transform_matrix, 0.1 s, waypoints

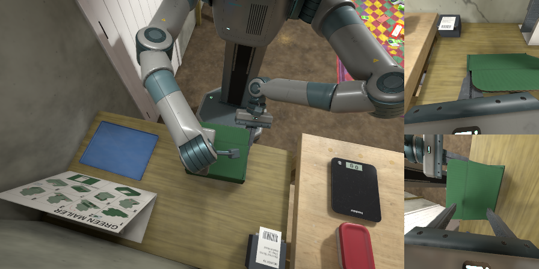R 648 14 214, -41 -5 -91, 90 11 -41, 93. L 577 148 114, 65 7 -75, 21 -97 9, 2. Base. Camera 897 99 896, -39 -16 -91, -32 95 -3
right matrix: -0.116 0.904 -0.412 0.648 0.993 0.105 -0.048 0.014 0.000 -0.415 -0.910 0.214; gripper: 0.093
left matrix: 0.725 0.215 0.655 0.577 0.223 -0.972 0.073 0.148 0.652 0.093 -0.752 0.114; gripper: 0.002
base: 0.000 0.000 0.000

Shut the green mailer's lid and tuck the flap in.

right matrix: -0.114 0.910 -0.399 0.625 0.994 0.103 -0.048 0.039 -0.003 -0.402 -0.916 0.186; gripper: 0.094
left matrix: 0.740 0.227 0.633 0.578 0.230 -0.970 0.080 0.151 0.632 0.086 -0.770 0.110; gripper: 0.003
